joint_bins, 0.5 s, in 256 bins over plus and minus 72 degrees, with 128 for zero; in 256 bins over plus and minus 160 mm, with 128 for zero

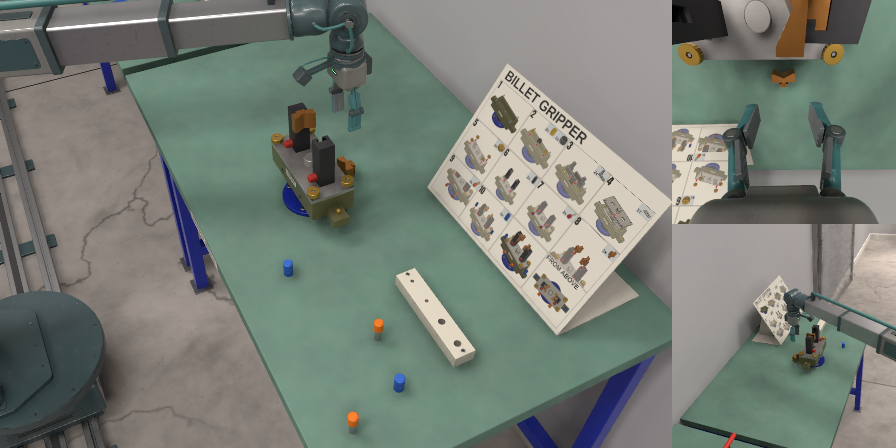R joints 24 94 185 185 0 -94 155, 804 -342 163, 0 0 -100, -2 100 0, 57. Torso joints 678. Base. Camera 273 -1321 1027, 32 61 -73, 89 -46 0

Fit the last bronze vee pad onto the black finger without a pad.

128 118 128 128 128 138 128 151 128 128 128 128
